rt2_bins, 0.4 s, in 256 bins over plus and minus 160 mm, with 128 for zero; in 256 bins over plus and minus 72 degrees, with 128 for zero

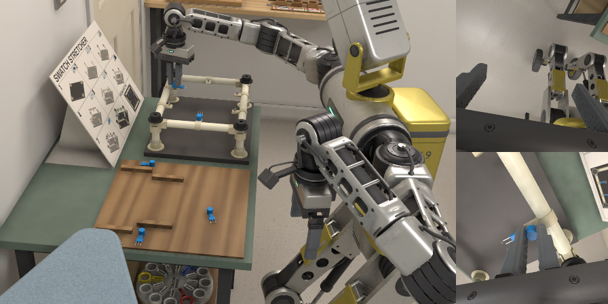R 446 -537 130, 0 0 -100, 88 -47 0, 14. L 239 295 223, 0 0 -100, 0 -100 0, 110. Base. Camera 508 1121 920, -12 -84 -53, -99 11 5

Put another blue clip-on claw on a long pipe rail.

0 128 128 124 128 128 128 255 128 128 128 128 128 128 0 128 128 128
